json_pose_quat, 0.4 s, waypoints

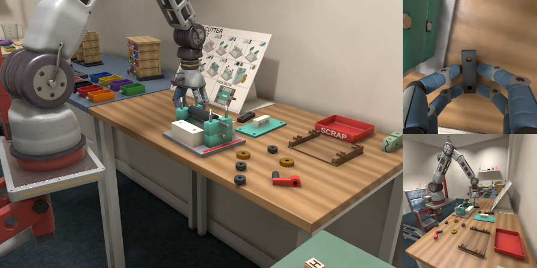R 761 137 855, 0 0 -100, -43 90 0, 25, tips 18 -22 145, 18 19 145, -18 20 144, -18 -20 144. Base. Camera 182 -938 1279, 46 80 -38, 87 -50 0
{"arm": {"position": [0.761, 0.137, 0.855], "rotation": [0.001, 0.219, -0.976, 0.000], "gripper": 0.025, "thumb": [0.018, -0.022, 0.145], "index": [0.018, 0.019, 0.145], "middle": [-0.018, 0.020, 0.144], "ring": [-0.018, -0.020, 0.144]}, "base": [0.000, 0.000, 0.000]}

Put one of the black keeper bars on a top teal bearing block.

{"arm": {"position": [0.761, 0.137, 0.834], "rotation": [0.000, 0.219, -0.976, -0.001], "gripper": 0.035, "thumb": [0.018, -0.025, 0.146], "index": [0.018, 0.026, 0.147], "middle": [-0.018, 0.026, 0.146], "ring": [-0.018, -0.026, 0.147]}}
